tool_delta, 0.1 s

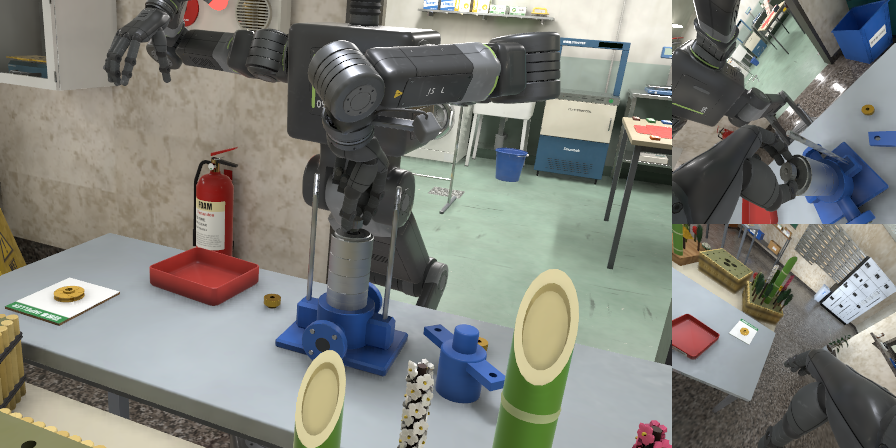R -376 132 1250, 0 100 0, -50 0 -86, 96, tips 15 -12 123, 21 106 124, 4 106 125, -13 107 122, -28 104 102. L 46 256 806, -14 99 7, -42 1 -91, 28, tips 14 -25 124, 24 -68 125, 7 -69 126, -10 -40 66, -21 -39 59. Base. Camera 455, 2 31 95, 100 -7 0

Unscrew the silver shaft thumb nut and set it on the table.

R500500500 L500501500499501500495t501496501i500503501m500506500r500500500l500500500 B500500500
